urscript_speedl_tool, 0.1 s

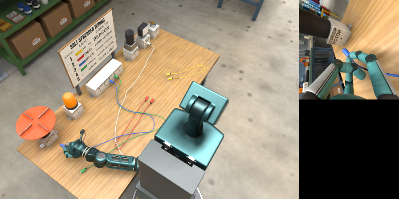R -458 1264 549, -77 54 34, 46 84 -29, 17, tips 0 29 107, 9 5 151, -9 5 151. Base. Camera 1320, 0 83 56, 100 0 0

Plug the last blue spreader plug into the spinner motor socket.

speedl(in_tool([-0.025, -0.020, 0.070, -0.40, 0.39, 0.11]), a=5)
rq_move(252)
set_thumb([0.000, 0.000, 0.000])
set_index([0.000, 0.000, 0.000])
set_middle([0.000, 0.000, 0.000])
set_base([0.000, 0.000, 0.00])
